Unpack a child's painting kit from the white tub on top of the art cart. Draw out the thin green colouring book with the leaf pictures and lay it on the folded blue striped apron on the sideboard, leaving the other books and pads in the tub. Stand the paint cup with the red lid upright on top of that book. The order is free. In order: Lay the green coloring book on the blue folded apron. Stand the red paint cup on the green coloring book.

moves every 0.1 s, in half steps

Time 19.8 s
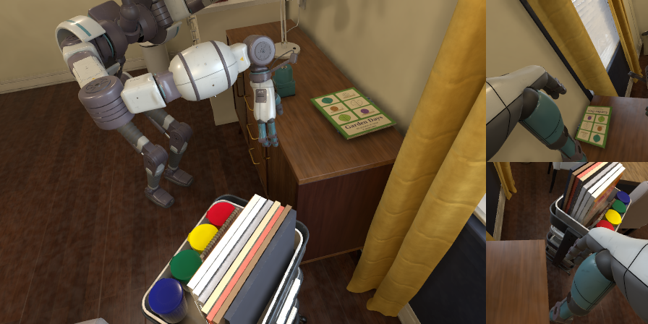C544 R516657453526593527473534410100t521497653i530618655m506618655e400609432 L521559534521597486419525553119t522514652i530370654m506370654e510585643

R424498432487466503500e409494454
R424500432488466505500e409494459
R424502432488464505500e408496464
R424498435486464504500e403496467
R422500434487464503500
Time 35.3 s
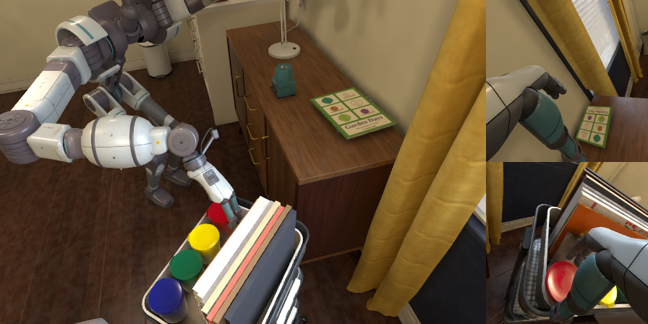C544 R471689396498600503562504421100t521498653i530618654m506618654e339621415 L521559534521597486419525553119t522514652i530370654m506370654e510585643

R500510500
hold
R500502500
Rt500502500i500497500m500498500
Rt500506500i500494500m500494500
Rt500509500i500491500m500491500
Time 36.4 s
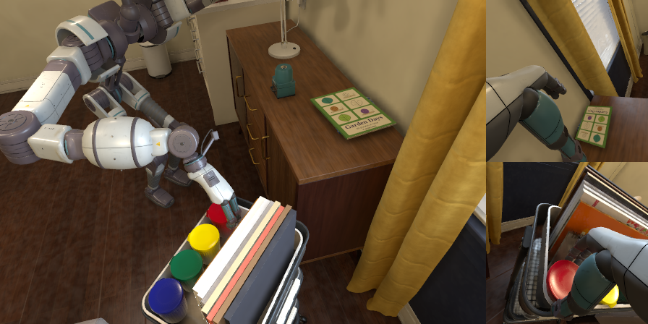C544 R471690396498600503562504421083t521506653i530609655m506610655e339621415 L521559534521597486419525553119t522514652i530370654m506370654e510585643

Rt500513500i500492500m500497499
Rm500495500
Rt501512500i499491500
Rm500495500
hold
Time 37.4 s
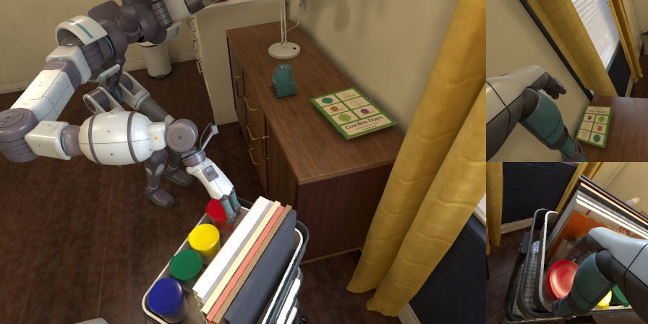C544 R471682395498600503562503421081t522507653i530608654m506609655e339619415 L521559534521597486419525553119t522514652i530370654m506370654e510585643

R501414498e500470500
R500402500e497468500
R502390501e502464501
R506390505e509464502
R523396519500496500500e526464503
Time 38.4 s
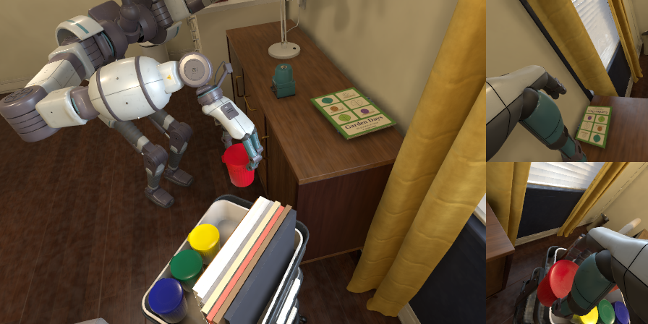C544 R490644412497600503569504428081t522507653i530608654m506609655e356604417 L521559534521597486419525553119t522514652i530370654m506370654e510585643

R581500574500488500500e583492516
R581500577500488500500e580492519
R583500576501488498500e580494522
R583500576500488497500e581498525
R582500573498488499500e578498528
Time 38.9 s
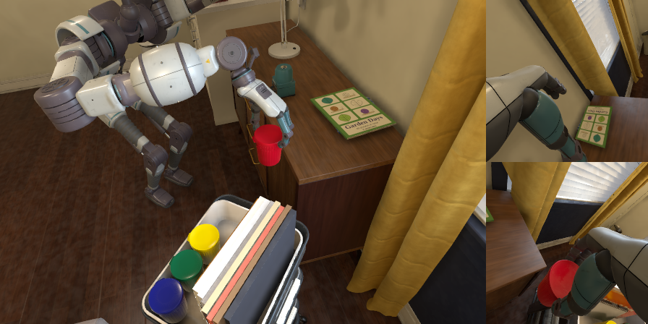C544 R512644433497600502577504436081t522507653i530608654m506609655e378602423 L521559534521597486419525553119t522514652i530370654m506370654e510585643

R583498576498488499500e581494533
R583500576500488500500e583496537
R583498576501488498500e581496540
R581500574501488498500e578496544
R582498573500488497500e582496549
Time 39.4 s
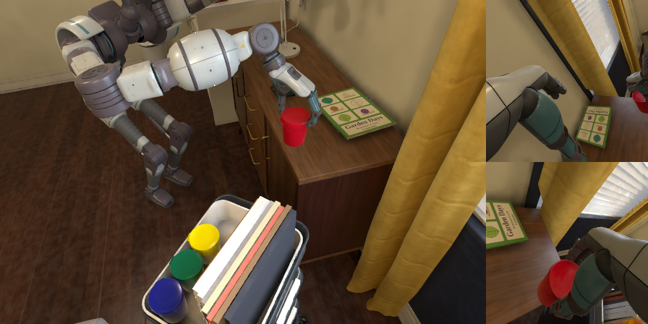C544 R534644453496600502583505445081t522507653i530608654m506609655e400601433 L521559534521597486419525553119t522514652i530370654m506370654e510585643

R583500576498488499500e576500552
R583500576498488499500e575500557
R583500576498488499500e574502561
R583500576500488497500e573500565
R583502576500488497500
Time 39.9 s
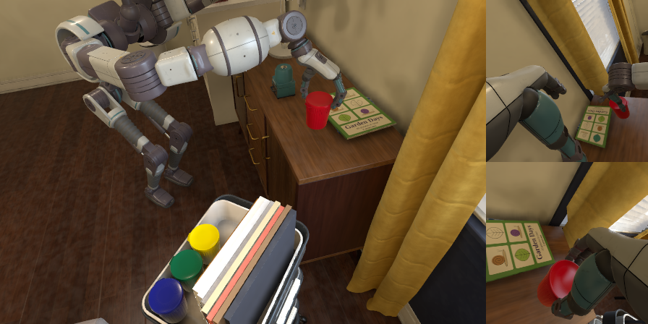C544 R557644473496600502589504455081t522507653i530608654m506609655e422601450 L521559534521597486419525553119t522514652i530370654m506370654e510585643

R582500573500488497500
R581502574500488500500
R584500574498488499500e572504595
R582500573500488497500e570500601
R577500571500488497500t499512500m501495499e560504604
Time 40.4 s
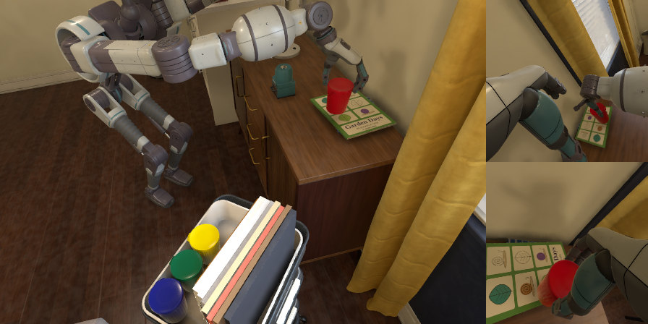C544 R576645491495600502593505464081t522507653i530608654m506609655e442602474 L521559534521597486419525553119t522514652i530370654m506370654e510585643

R564506558500490497500e551506596
R550518543497494497500
R531524523
R514528509500498497500
R503518497
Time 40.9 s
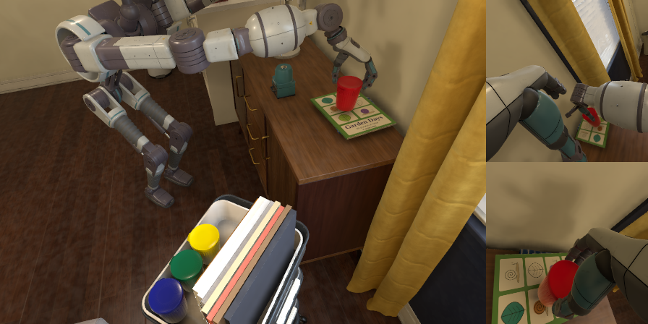C544 R588650501496600501595504470081t521507653i530608654m506609654e451605492 L521559534521597486419525553119t522514652i530370654m506370654e510585643

hold
hold
R499498502
Rt501512500
hold
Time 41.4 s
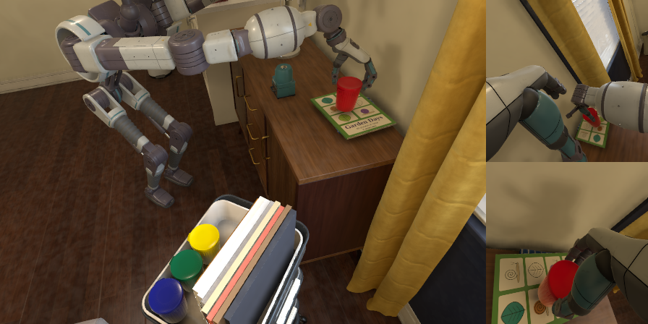C544 R587650501497600501595503470081t521507653i530608654m506609654e450606491 L521559534521597486419525553119t522514652i530370654m506370654e510585643

hold
R500506500
R499512502500500497500
R500518500498500496500
R500516497498500496500
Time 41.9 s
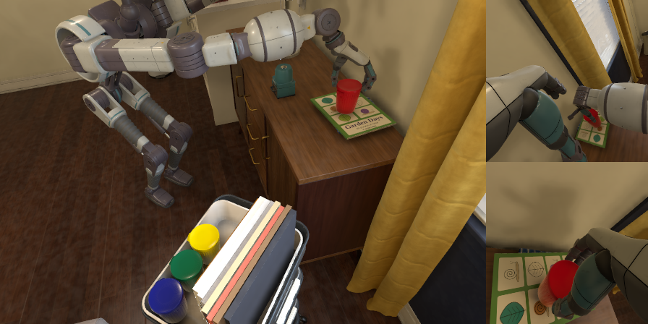C544 R587652501499600500595501470081t521507653i530608654m506609654e450607489 L521559534521597486419525553119t522514652i530370654m506370654e510585643

R500514500
R499510502
R499508502
R500506500
hold
hold
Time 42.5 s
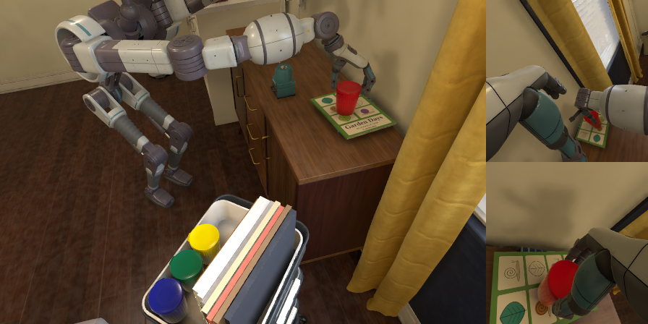C544 R587654501500600500595501470081t521507653i530608654m506609654e449609488 L521559534521597486419526553119t522514652i530370654m506370654e510585643

Rt502512500
hold
Rt501509500i500494500m500497500
Rt500503500i500498500m500499500
Rt499500500i500501500m500501500
Rt499500500
Rt499499500i500501500m500501500
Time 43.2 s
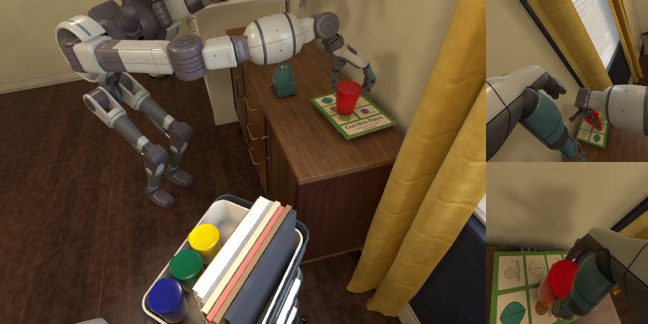C544 R587655501499600500595501470084t521506653i530609654m506610654e449609488 L521559534521597486419525553119t522514652i530370654m506370654e510585643

Rt500499500m500501500
Rt500497500i500503500m500503500
Rt500493500i500507500m500506500
Rt500493500i500508500m500507500
hold
Rm500502500
hold
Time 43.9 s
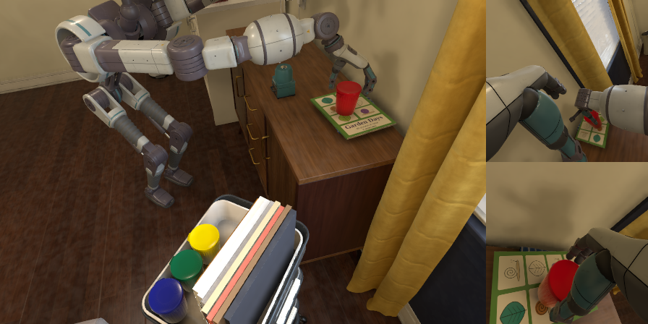C544 R587655501499600500595501470101t521497653i530618654m506618654e449609488 L521559534521597486419525553119t522514652i530370654m506370654e510585643

R500496500t500499500i500501500m500501500
R500484500t500496500i500505500m500505500
R500468500t500495500i500506500m500506500
R496448499
R485436496e493462489
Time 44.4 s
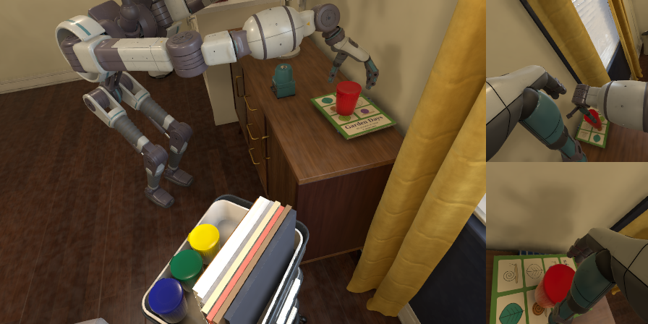C544 R587647501499600500595501470112t521492653i530625654m506624654e449606488 L521559534521597486419525553119t522514652i530370654m506370654e510585643

R460440483e468460445
R432452470
R412462459
R405470458 L498500496501500498500
R407470459e424484404
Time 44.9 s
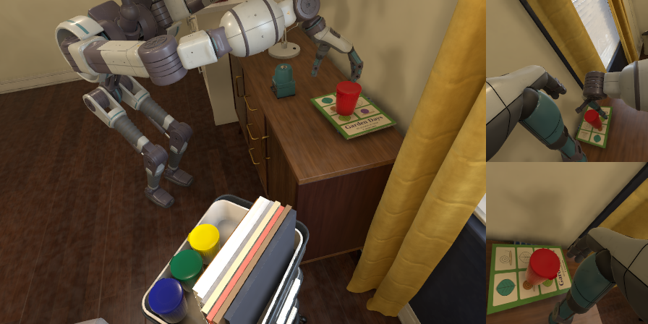C544 R567635492500600500595499470112t521492653i530625654m506624654e435598466 L521559534522597486419526553119t522514652i530370654m506370654e510585643

R410470462e428482418
R421474466e440488435 L500500503
R435484472e447494448
R455486479
R470490486
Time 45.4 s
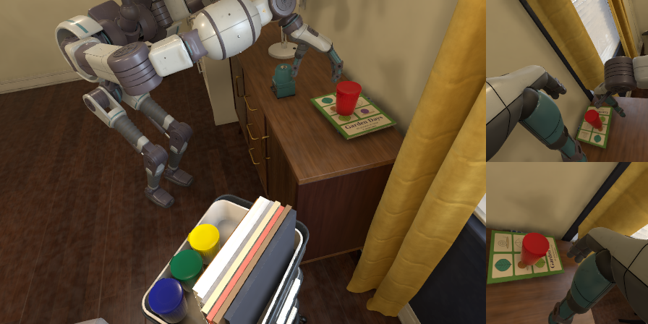C544 R550630485500600500595500470112t521492653i530625654m506624654e420595449 L521559534522597486419526553119t522514652i530370654m506370654e510584643

R484496494
hold
hold
hold
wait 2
R502500501 L500500500
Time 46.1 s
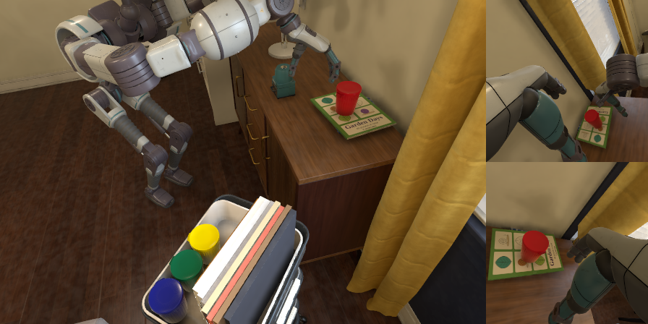C544 R549629484499600500595501470112t521492653i530625654m506624654e418595448 L521559534522597486419526553119t522514652i530370654m506370654e510585643

hold
R502500501
hold
hold
hold
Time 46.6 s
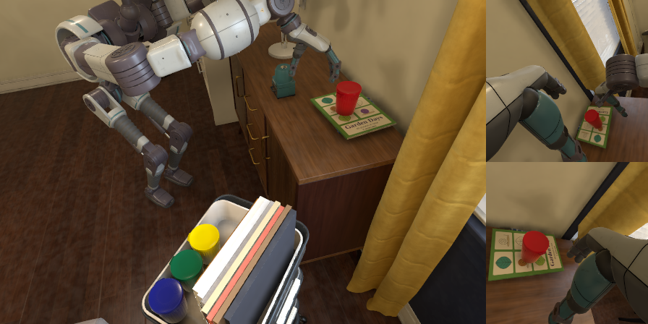C544 R549629485499600500595501470112t521492653i530625654m506624654e418595448 L521559534522597486419526553119t522514652i530370654m506370654e510585643

hold
hold
hold
hold
hold
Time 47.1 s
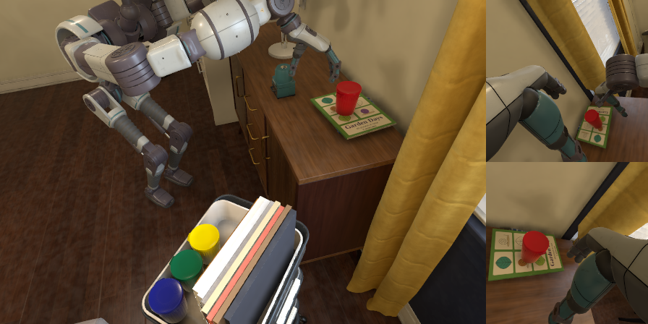C544 R549629485499600500595501470112t521492653i530625654m506624654e418595448 L521559534522597486419526553119t522514652i530370654m506370654e510585643

done
